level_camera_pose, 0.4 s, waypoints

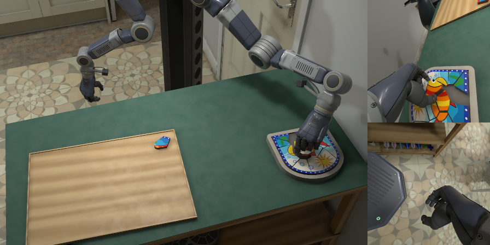R -424 1440 1517, 27 83 49, -40 56 -72, 32, tips 15 23 124, 21 70 125, 4 70 125, -12 70 122, -28 73 109. L 368 1107 905, 0 100 0, 63 0 78, 25, tips 15 -19 125, 15 -73 126, 6 -44 67, -10 -42 60, -22 -40 54. Base. Camera 1984, -1 74 68, 100 2 0
R394860629527583549460556428032t500500500i500500500m500500500r500500500l500500500 L592777476500600500563500578025t500500500i500500500m500500500r500500500l500500500 B500500500

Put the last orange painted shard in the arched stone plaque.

R394860629527583549460556428031t500499500 L592777476500600500563500578010t500494499i501505500
